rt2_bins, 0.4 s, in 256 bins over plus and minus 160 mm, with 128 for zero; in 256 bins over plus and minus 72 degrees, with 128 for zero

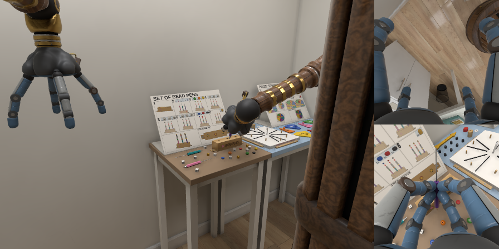R 546 -99 934, 81 -37 -45, -56 -28 -78, 10, tips 0 -15 177, 15 1 177, 1 15 177, -15 -1 177. L 419 572 1090, 0 0 -100, 26 -97 0, 195, tips 0 110 179, 110 0 179, 0 -110 179, -110 0 179. Base. Camera -261 470 1225, 89 -37 -28, -39 -92 -2

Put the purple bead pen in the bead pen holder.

0 161 92 129 88 103 140 254 128 128 128 128 128 128 127 128 127 128 128 128 128 128 128 128 128 128 0 128 128 128 128 128 128 128 128 128 128 128 128 128 128 128
